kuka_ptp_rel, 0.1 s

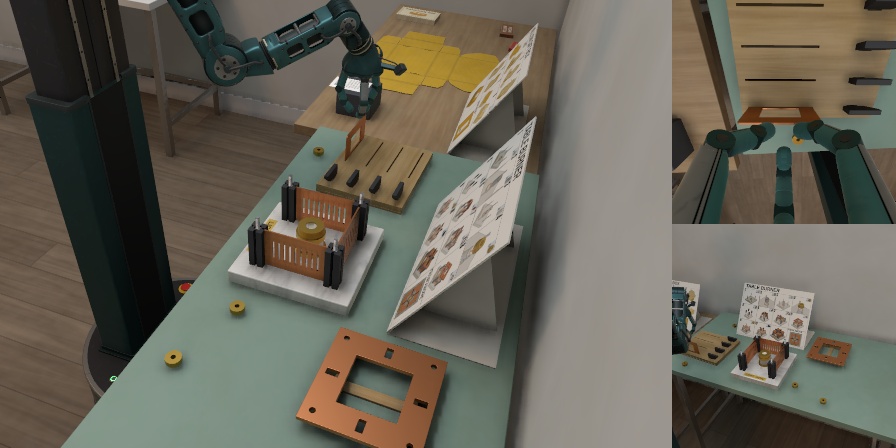R joints -35 17 98 14 -78 160, 433 279 137, -1 -1 -100, -55 -84 1, 25, tips 0 -20 153, 18 11 152, -18 10 152. Torso joints 811. Base. Camera 761 -937 768, -23 75 -62, 94 33 5

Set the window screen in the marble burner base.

PTP_REL {A1 -0.12, A2 -0.12, A3 -1.05, A4 0.00, A5 1.15, A6 -0.19}
GRIP(25.2)
